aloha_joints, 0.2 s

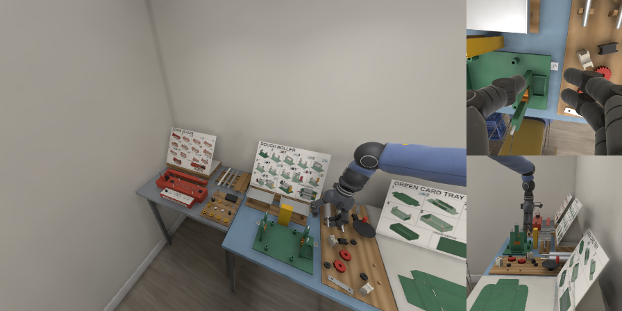R joints 101 39 -113 111 -67 5 -110, 706 -168 188, -1 10 -99, 2 -99 -10, 48, tips 0 -36 177, 15 34 178, -15 34 178. Torso joints 793. Base. Camera 138 30 828, 75 35 -56, 42 -91 -1
[1.770, 0.688, -1.967, 1.945, -1.175, 0.081, -1.920, 0.31, 0.000, -0.036, 0.177, 0.015, 0.034, 0.178, -0.015, 0.034, 0.178, 0.793, 0.000, 0.000, 0.000]

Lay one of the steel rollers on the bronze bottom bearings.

[1.755, 0.709, -1.978, 1.837, -1.143, 0.118, -2.040, 0.31, 0.000, -0.037, 0.177, 0.015, 0.034, 0.178, -0.015, 0.034, 0.178, 0.794, 0.000, 0.000, 0.000]
